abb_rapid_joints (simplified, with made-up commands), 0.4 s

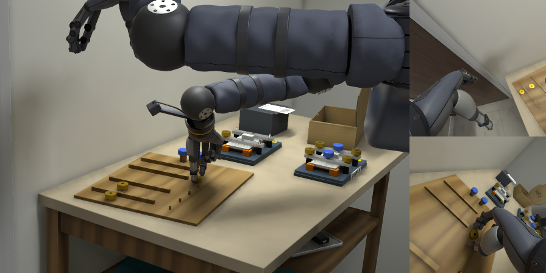R joints 49 38 -70 90 31 -108 131, 518 -296 33, 0 0 -100, 10 -100 0, 33, tips 15 23 124, 23 71 125, 6 71 125, -10 40 66, -21 39 60. L joints 86 13 -67 86 49 -97 62, 611 -3 357, 0 0 -100, -100 0 0, 96, tips 15 12 123, 21 -106 124, 4 -106 125, -13 -107 122, -28 -104 102. Torso joints 752. Base. Camera 72 1142 578, 28 -92 -29, -95 -30 6
T_ROB_R: MoveAbsJ [48.7,37.9,-70.5,90.3,30.9,-107.9,130.6], v10, fine, tool0;
T_ROB_R: g_MoveTo 33.5;
T_ROB_R: Set_thumb [14.8,22.6,124.1];
T_ROB_R: Set_index [23.4,70.9,125.5];
T_ROB_R: Set_middle [6.4,71.3,125.2];
T_ROB_R: Set_ring [-9.6,40.5,65.7];
T_ROB_R: Set_little [-21.0,38.7,59.9];
T_ROB_L: MoveAbsJ [86.2,12.6,-66.9,85.9,49.3,-96.9,62.4], v10, fine, tool0;
T_ROB_L: g_MoveTo 96.0;
T_ROB_L: Set_thumb [15.1,12.0,123.1];
T_ROB_L: Set_index [21.1,-105.7,124.2];
T_ROB_L: Set_middle [4.0,-106.2,125.3];
T_ROB_L: Set_ring [-12.5,-106.9,121.6];
T_ROB_L: Set_little [-28.1,-104.4,102.2];
Set_torso [752.0];
Set_base [0.0,0.0,0.0];

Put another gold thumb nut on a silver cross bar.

T_ROB_R: MoveAbsJ [48.1,37.5,-70.7,89.1,30.3,-106.7,130.6], v30, fine, tool0;
T_ROB_R: g_MoveTo 33.4;
T_ROB_R: Set_thumb [15.0,22.6,124.1];
T_ROB_R: Set_ring [-9.6,40.4,64.8];
T_ROB_R: Set_little [-20.7,38.6,60.0];
